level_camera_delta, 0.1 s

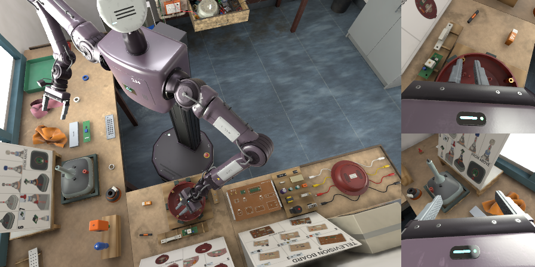R -766 951 565, -35 57 -74, -90 0 43, 110. L -143 1169 122, -58 71 -40, -56 1 83, 23. Base. Camera 1255, -3 91 42, 100 3 0

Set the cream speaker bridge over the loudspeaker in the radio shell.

R500500500 L484497453502513497500 B500500500
